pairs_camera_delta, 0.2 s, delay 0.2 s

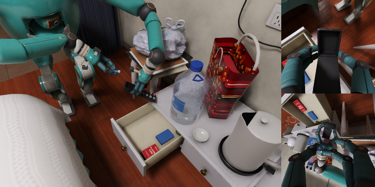R -132 -116 850, 75 47 46, -14 -57 81, 25, tips 0 -31 147, 12 29 147, -12 -8 135. L -30 -26 937, -45 59 67, 8 -72 69, 43, tips 0 31 145, 12 -30 146, -12 -30 146. Camera 1086, -2 -69 -72

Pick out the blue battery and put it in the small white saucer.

R: position x=-16 y=-23 z=-62 rotation rx=-8.9 ry=+12.6 rz=-9.2 grip=-15 thumb thumb_x=+0 thumb_y=+11 thumb_z=-2 index index_x=+0 index_y=+0 index_z=+0 middle middle_x=+0 middle_y=-12 middle_z=-9 | L: position x=-4 y=+19 z=-18 rotation rx=+0.0 ry=-0.9 rz=-2.3 grip=-15 thumb thumb_x=+0 thumb_y=-34 thumb_z=-14 index index_x=+0 index_y=+26 index_z=-9 middle middle_x=+0 middle_y=+27 middle_z=-9
